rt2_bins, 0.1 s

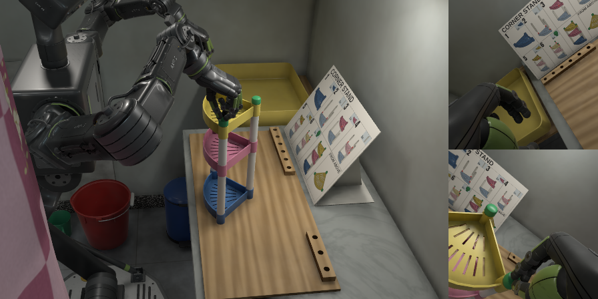R 421 -134 376, 1 0 -100, 100 0 1, 0, tips 16 39 124, 24 50 126, 7 54 125, -10 40 66, -21 39 60. L 391 348 293, 0 0 -100, -100 0 0, 35, tips 15 -22 124, 23 -71 125, 7 -71 125, -10 -40 66, -21 -39 60. Base. Camera 300 -1072 957, 11 80 -59, 99 -12 2

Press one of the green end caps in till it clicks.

0 128 128 124 128 128 128 255 128 128 128 128 128 128 128 129 128 128 128 128 128 128 128 128 128 128 128 128 128 162 128 128 128 128 128 128 128 128 128 128 128 128 128 128 128 128 128 128
